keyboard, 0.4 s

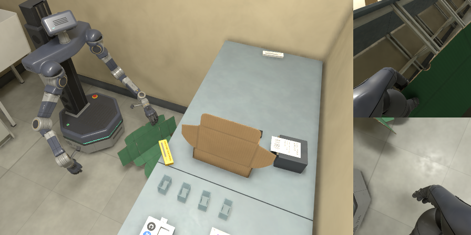R -693 1445 884, -52 60 60, 59 76 -25, 96, tips 15 -12 123, 21 106 124, 4 107 126, -12 107 122, -28 104 102. L -186 1457 1240, 32 83 -45, -34 55 76, 0, tips 16 -42 123, 21 -55 126, 6 -52 125, -13 -48 122, -28 -50 110. Base. Camera 1783, 0 74 67, 100 0 0

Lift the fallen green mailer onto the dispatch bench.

B -51 0 0.0
